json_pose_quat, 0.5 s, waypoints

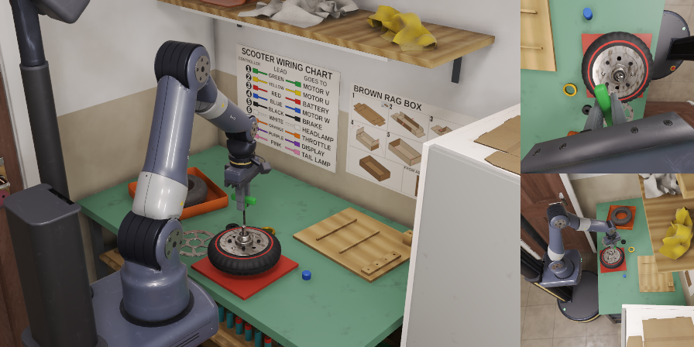R 447 134 180, 0 0 -100, -95 -31 0, 15. Base. Camera -595 -1011 1060, 62 64 -45, 72 -70 -1
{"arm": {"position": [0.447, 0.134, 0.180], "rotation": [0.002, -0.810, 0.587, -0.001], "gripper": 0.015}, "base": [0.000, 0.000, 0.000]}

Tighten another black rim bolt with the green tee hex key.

{"arm": {"position": [0.449, 0.134, 0.179], "rotation": [0.002, -0.494, 0.870, 0.000], "gripper": 0.000}}
